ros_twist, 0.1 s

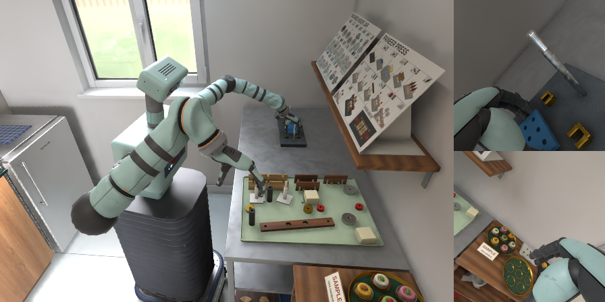R 456 -326 436, 0 0 -100, 100 0 0, 81, tips 13 -10 103, 18 89 104, 3 90 105. L 508 622 42, 0 1 -100, -98 -21 0, 51, tips 13 -8 105, 20 -72 105, 6 -72 105. Base. Camera 586 -796 874, -26 78 -57, 96 29 -4

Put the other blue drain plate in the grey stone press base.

right_twist: {linear: {x: 0.000, y: 0.000, z: 0.000}, angular: {x: 0.00, y: 0.00, z: 0.00}}
right_gripper: {position: 0.081}
right_thumb: {thumb_x: 0.000, thumb_y: 0.000, thumb_z: 0.000}
right_index: {index_x: 0.000, index_y: 0.000, index_z: 0.000}
right_middle: {middle_x: 0.000, middle_y: 0.000, middle_z: 0.000}
left_twist: {linear: {x: 0.000, y: -0.002, z: -0.020}, angular: {x: 0.00, y: 0.00, z: 0.00}}
left_gripper: {position: 0.037}
left_thumb: {thumb_x: 0.000, thumb_y: 0.000, thumb_z: 0.000}
left_index: {index_x: 0.000, index_y: 0.000, index_z: 0.000}
left_middle: {middle_x: 0.000, middle_y: 0.000, middle_z: 0.000}
cmd_vel: {linear: {x: 0.000, y: 0.000}, angular: {z: 0.00}}
